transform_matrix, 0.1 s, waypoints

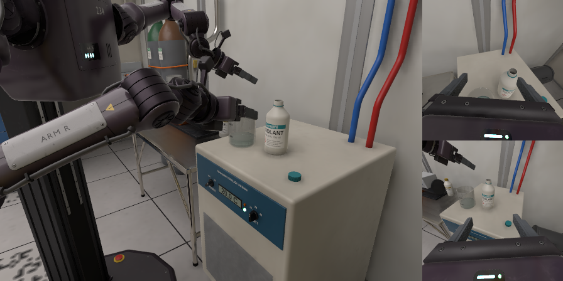R 482 0 1010, 41 84 -36, 91 -38 14, 89. L 487 348 1056, 77 37 -52, 41 -91 -4, 110. Camera 549 -613 1184, -19 91 -36, 98 20 -3
right matrix: 0.018 0.914 0.405 0.482 0.384 -0.381 0.841 0.000 0.923 0.140 -0.358 1.010; gripper: 0.089
left matrix: 0.486 0.414 0.770 0.487 0.181 -0.909 0.375 0.348 0.855 -0.043 -0.517 1.056; gripper: 0.110

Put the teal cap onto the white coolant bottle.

right matrix: 0.003 0.919 0.393 0.492 0.379 -0.365 0.850 0.005 0.925 0.146 -0.350 0.997; gripper: 0.085
left matrix: 0.474 0.442 0.762 0.493 0.199 -0.896 0.396 0.338 0.858 -0.036 -0.513 1.047
